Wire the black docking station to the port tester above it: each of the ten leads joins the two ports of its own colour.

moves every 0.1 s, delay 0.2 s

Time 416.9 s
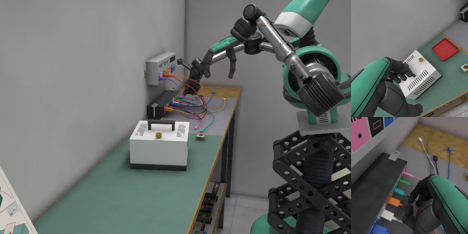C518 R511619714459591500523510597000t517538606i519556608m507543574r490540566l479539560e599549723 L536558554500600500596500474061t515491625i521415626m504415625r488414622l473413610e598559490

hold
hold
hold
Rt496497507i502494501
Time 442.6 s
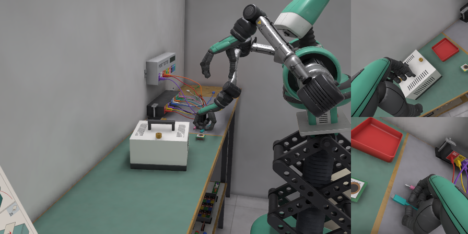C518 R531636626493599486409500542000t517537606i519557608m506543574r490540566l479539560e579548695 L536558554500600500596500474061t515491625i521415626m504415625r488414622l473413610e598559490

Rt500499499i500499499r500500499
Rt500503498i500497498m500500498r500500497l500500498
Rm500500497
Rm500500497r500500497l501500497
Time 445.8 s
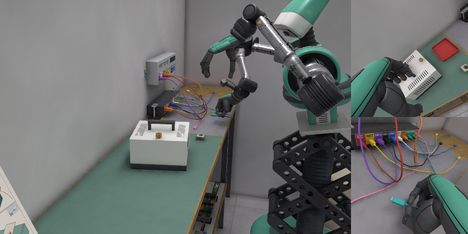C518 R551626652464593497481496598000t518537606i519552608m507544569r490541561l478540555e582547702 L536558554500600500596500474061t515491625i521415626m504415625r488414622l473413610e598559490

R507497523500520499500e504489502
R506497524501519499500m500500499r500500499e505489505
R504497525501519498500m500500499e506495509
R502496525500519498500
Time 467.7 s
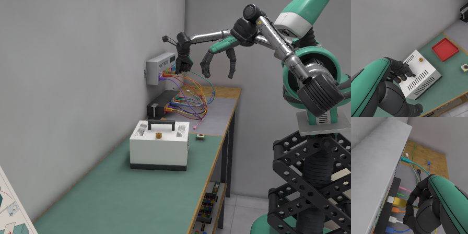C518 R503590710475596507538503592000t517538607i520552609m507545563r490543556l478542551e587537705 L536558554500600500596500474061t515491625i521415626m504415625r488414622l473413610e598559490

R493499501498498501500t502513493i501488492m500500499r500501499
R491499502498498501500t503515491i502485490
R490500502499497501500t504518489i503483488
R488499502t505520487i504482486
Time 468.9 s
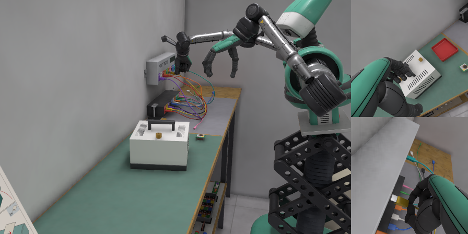C518 R501590709474597502533507594000t514541607i519554609m507545563r490543556l478541551e586538704 L538557554499600500596501473061t515491625i521415626m504415625r488414622l473413610e598559490

R485495503
R487496503
R490497502
R492497501
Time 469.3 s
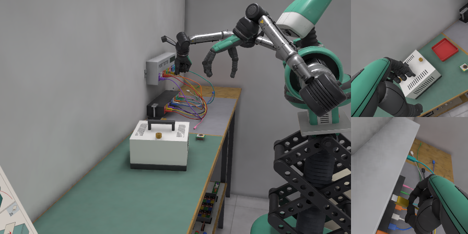C518 R501590709474597502533507594000t514541607i519554609m507545563r490543556l478541551e586538704 L538557554499600500596500474061t515491625i521415626m504415625r488414622l473413610e598559490

R494497500t507521484i506477482
R495497500t506519486i505479484m500500501
R495498500t505516489i504482487r500499501
Rt505514491i504484489m500499502r500499502l500500501
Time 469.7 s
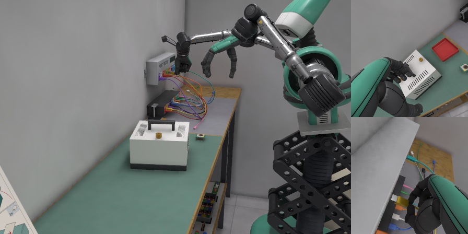C518 R501590709473596502533507594000t514541607i519553609m507545563r490543556l478541551e587537706 L537558554500600500596500474061t515491625i521415626m504415625r488414622l473413610e598559490

Rt505511493i503487492m500499503l501499502
Rt504508495i502490494m500499503r500499503l501499502
R496498501t504507495m500500504l501499502
R496499502501501497500
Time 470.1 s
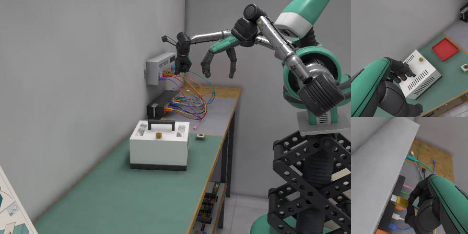C518 R501590709474596502533507594000t514540607i519553609m507544565r490542558l478541553e587537706 L537558554500600500596500474061t515491625i521415626m504415625r488414622l473413610e598559490

R496499502502501495500t503509494i501489493r500499502l500500502
R496499501502501494500
R496499501502502494500t504510494i501489493r500500501
Rt504511493i501488492
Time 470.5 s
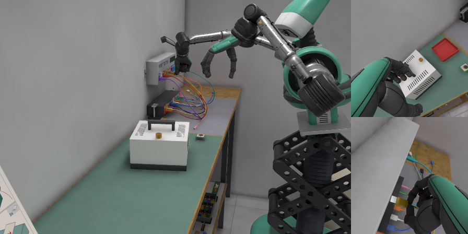C518 R501591710478598504534504594000t515539607i520553609m507544568r490541561l479540555e585538703 L537558554500600500596500474061t515491625i521415626m504415625r488414622l473413610e598559490

R496499501t504512493
Ri503487491r500500499
hold
Rt505513493i503486491m500500499l500500499
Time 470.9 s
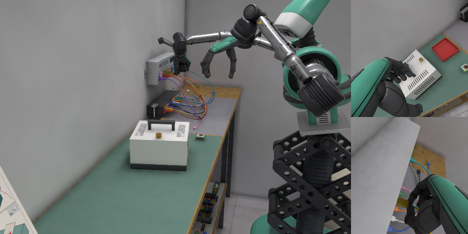C518 R501591709483598505536501593000t514539607i519553609m507544568r490541561l478540555e584539700 L536558554500600500596500474061t515491625i521415626m504415625r488414622l473413610e598559490

R497498500500500502500t504510495i502489493
R497497499500499503500t504507496i502492495
R497496499501498505500t504505497i501493496m500500501r500500501l501500500
R497495499501498507500l501500501
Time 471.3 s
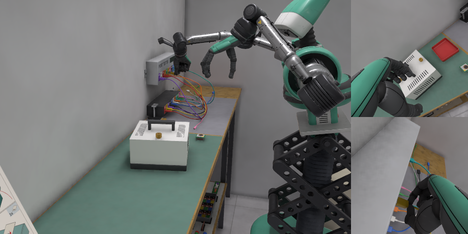C518 R501590709481598505536502593000t514540607i520553609m507544567r490541560l478540555e584538701 L536558554500600500596500474061t515491625i521415626m504415625r488414622l473413610e598559490

R497495499501498506500t503507496i500492495
R497496500501499505500i502491495
R497498500t504509495i502491494m500500499r500500499l500500499
Ri502490494r500501498
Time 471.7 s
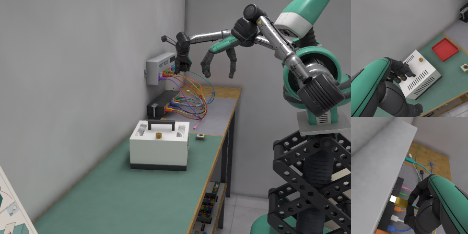C518 R501589709474596506533503594000t515539607i519553609m507544568r490541561l479540555e587537705 L536558554500600500596500474061t515491625i521415626m504415625r488414622l473413610e598559490

Rt502510494i499490493m500500498l500500498
Rt502511494i499490493m500500497r500501498l500501498
Ri501489493r499501498
Rt503512494i501488492m500501497r499501498l500501498
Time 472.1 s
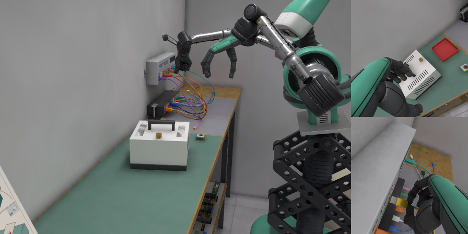C518 R500589709472596507533503594000t515539607i520553609m507544567r490542559l479540554e587536705 L536558554500600500596500474061t515491625i521415626m504415625r488414622l473413610e598559490

Ri502488492r500501498
hold
Rt503509495i501490494m500500499r500500498l500500499
Rt503506497i501493496
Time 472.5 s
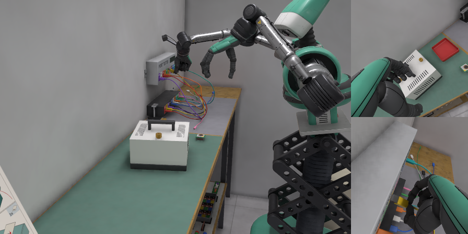C518 R500589709471596507533503594000t515539607i519553609m507545564r490543557l478541552e587536705 L536558554500600500596500474061t515491625i521415626m504415625r488414622l473413610e598559490

hold
hold
R500499500r500500501
hold
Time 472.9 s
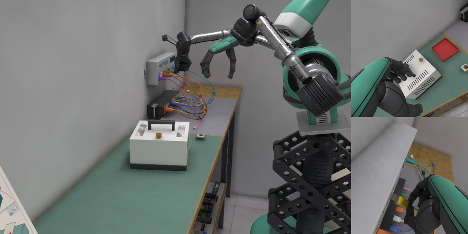C518 R500589709472596507533503594000t515539607i519553609m507545563r490543556l478541551e587536705 L536558554500600500596500474061t515491625i521415626m504415625r488414622l473413610e598559490

hold
hold
hold
hold
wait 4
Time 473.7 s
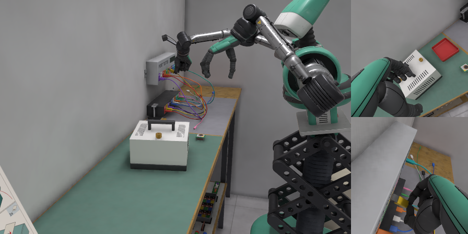C518 R500588709472596507533503594000t515539607i519553609m507545563r490543557l478541551e587536705 L536558554500600500596500474061t515491625i521415626m504415625r488414622l473413610e598559490

hold
hold
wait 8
R503501500499500499500
R505502500498500498500
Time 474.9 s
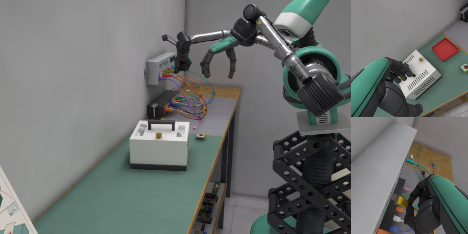C518 R500588709472596507533503594000t515539607i519553609m507545563r490543557l478541551e587536705 L536558554500600500596500474061t515491625i521415626m504415625r488414622l473413610e598559490

R505505502497500497500
R503508503495500495500
R501510504495500495500
R499509502495500496500
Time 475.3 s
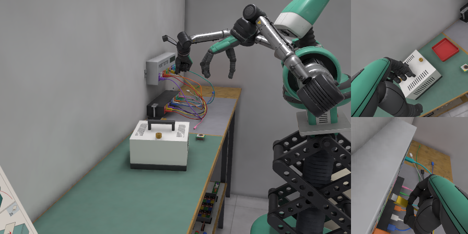C518 R502590709475597504533505594000t515539607i519553609m507545563r490543557l478541551e587537706 L536558554500600500596500474061t515491625i521415626m504415625r488414622l473413610e598559490

R499505502
hold
hold
hold
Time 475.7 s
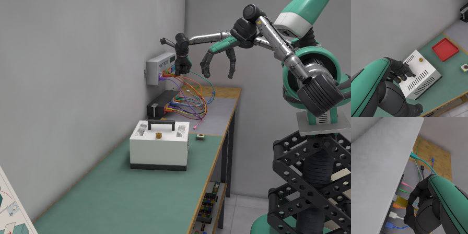C518 R502593710479598498534509594000t515539607i519553609m507545563r490543557l478541551e587539706 L536558554500600500596500474061t515491625i521415626m504415625r488414622l473413610e598559490

R500497499
R500495498500499500500
hold
hold
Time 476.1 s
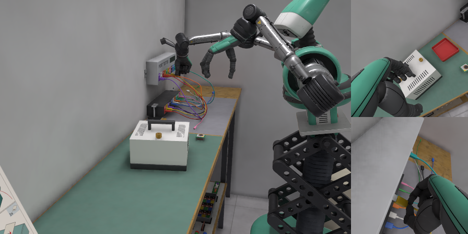C518 R502592710479598498533509594000t515539607i519553609m507545563r490543557l478541551e587539705 L536558554500600500596500474061t515491625i521415626m504415625r488414622l473413610e598559490

R501499500
hold
R500499500
R498499500500499500500
R497498500
R498496501501499502500
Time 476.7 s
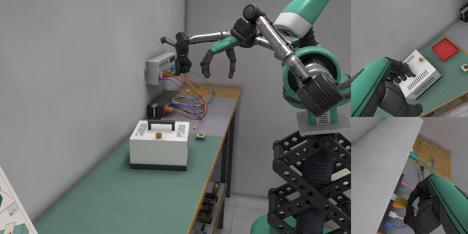C518 R502592709479598498533509594000t515539607i519553609m507545563r490543557l478541551e587539705 L536558554500600500596500474061t515491625i521415626m504415625r488414622l473413610e598559490

R499495500502500503500
R499494500503501504500
R499493500503501504500
R498494501502501504500t503507496i502492495
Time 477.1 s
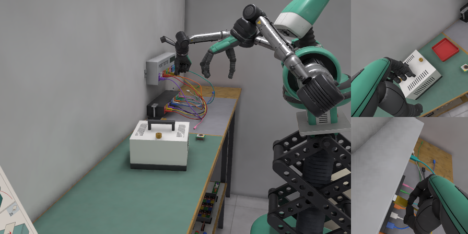C518 R501591709477597499532508594000t516538607i519553609m507545563r490543557l478541551e587538706 L536558554500600500596500474061t515491625i521415626m504415625r488414622l473413610e598559490

R497495501501501503500t503508495i502491494r500500499
Rt503509495
R498498501501500501500t503510494i501489492
Rt503511494
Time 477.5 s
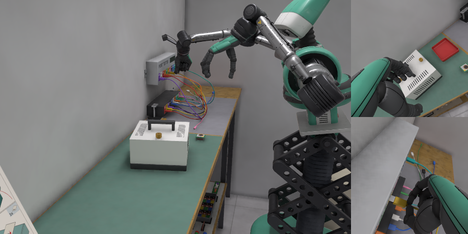C518 R501588710472596502533507594000t516538607i521553610m507545563r490543556l478541551e588537706 L536558554500600500596500474061t515491625i521415626m504415625r488414622l473413610e598559490

Rt503512493i501487491
R498500500t504514492i503486490
R497500500500501500500t504515491r500501500
R496501500500502501500i503485489
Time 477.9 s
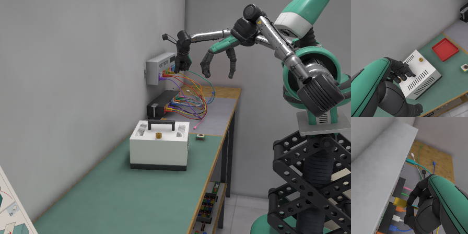C518 R501588710472596503533507594000t515538607i519553610m507545563r490543556l478541551e588537706 L536558554500600500596500474061t515491625i521415626m504415625r488414622l473413610e598559490

R494501500500503501500
R493501501
R493500501500502501500
R493500501
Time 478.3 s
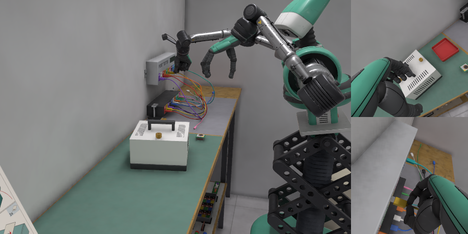C518 R500589709472596504535507593000t515538607i519553610m507545563r490543556l478541551e587537705 L536558554500600500596500474061t515491625i521415626m504415625r488414622l473413610e598559490

hold
hold
hold
hold
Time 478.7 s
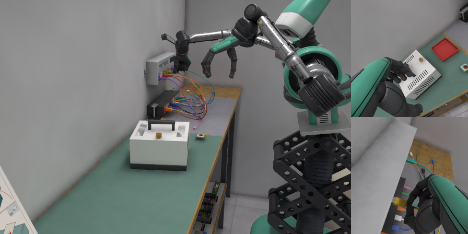C518 R500589709471596504537507593000t515539607i519553610m507545563r490543556l478541551e586538704 L537558554500600500596500474061t515491625i521415626m504415625r488414622l473413610e598559490

R492500502t505517489i504483487
R490500503t505518489
R488500504i504482487
R489501503
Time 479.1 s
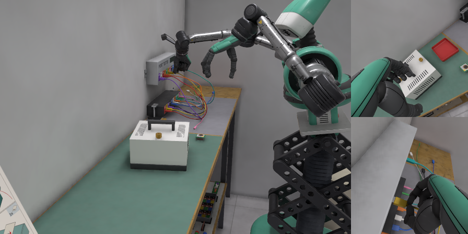C518 R499588709471596504537507593000t515539607i519553610m507545563r490543556l478541551e586538703 L537558554500600500596500474061t515491625i521415626m504415625r488414622l473413610e598559490

hold
hold
hold
R496500501i504482486
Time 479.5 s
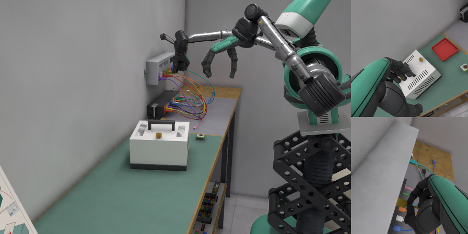C518 R498588710471596504537507593000t514539607i518554610m507545563r490543556l478541551e585538702 L537558554500600500596500474061t515491625i521415626m504415625r488414622l473413610e598559490

R500499500t505511492i503487490m500500502r500499501l501500501
R501499500t504501498i501499495m500500504r500499504l501499503
Rt503493499i499507497m500499507r500496507l501497506
R500495499t503492501i499509498m499500506r500498508l501498507
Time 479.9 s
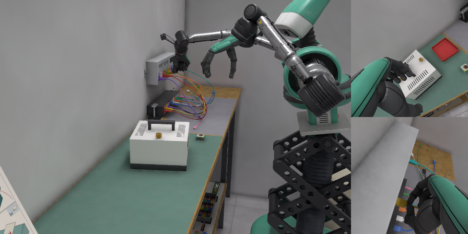C518 R498588710470595504536507593000t515539607i519554610m507545564r490543557l478541551e586537704 L536558554500600500596500474061t515491625i521415626m504415625r488414622l473413610e598559490

R501490499501500500500t502491502i499509500l500499505
R505488499504500503500t502493501i500504501m500500502
R509488499507500505500t500499499m500500502r500500502l500500501e510485506
R509490499507500505500i500499500m500500502r500500501e508487505
